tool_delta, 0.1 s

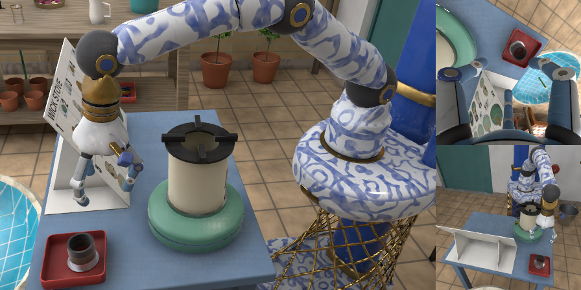R -179 508 574, -9 100 -3, -99 -9 -13, 79, tips 0 -48 146, 41 24 147, -41 24 146. Base. Camera 1424, 4 58 82, 100 -7 0

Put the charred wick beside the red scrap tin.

done
